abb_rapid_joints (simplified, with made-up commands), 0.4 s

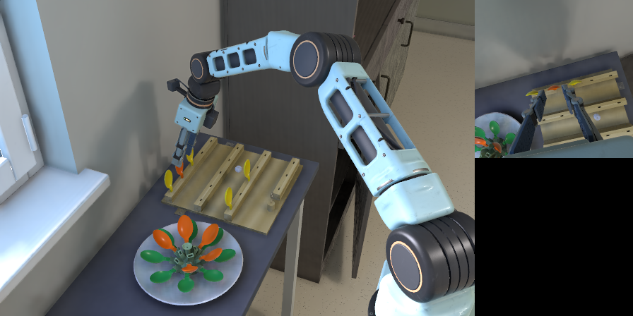R joints 46 62 21 61 -11 44 -30, 643 -373 105, 30 0 -95, -1 -100 0, 41. Torso joints 370. Base. Camera 81 586 968, 31 -72 -62, -92 -39 0
MoveAbsJ [45.6,62.1,21.0,61.1,-11.1,44.5,-30.4], v10, fine, tool0;
g_MoveTo 41.0;
Set_torso [370.2];
Set_base [0.0,0.0,0.0];

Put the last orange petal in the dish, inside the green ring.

MoveAbsJ [45.7,61.9,21.1,62.0,-11.1,43.3,-30.5], v10, fine, tool0;
Set_base [0.0,-0.1,0.0];
